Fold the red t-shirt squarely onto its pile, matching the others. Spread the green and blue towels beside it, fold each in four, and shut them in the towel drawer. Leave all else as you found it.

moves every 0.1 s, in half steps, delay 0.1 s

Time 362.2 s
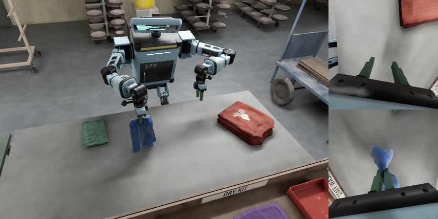C541 R470735492500600500470500595008e420693549 L570754572505599484529483406048e625700634

hold
hold
hold
hold
hold
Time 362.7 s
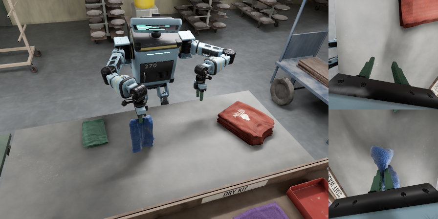C541 R470735492500600500470500595008e420693549 L570754572505599484529483406048e625700634

hold
hold
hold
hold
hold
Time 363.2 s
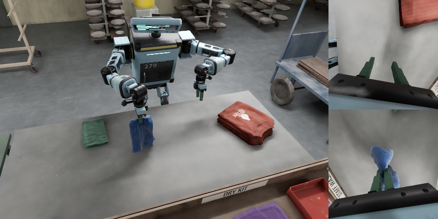C541 R470735492500600500470500595008e420693549 L570754572505599484529483406048e625700634

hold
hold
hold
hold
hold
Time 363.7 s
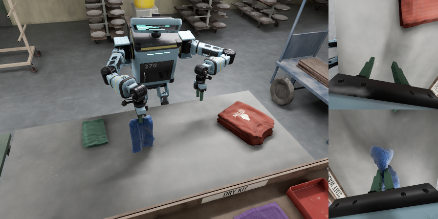C541 R470735492500600500470500595008e420693549 L570754572505599484529483406048e625700634

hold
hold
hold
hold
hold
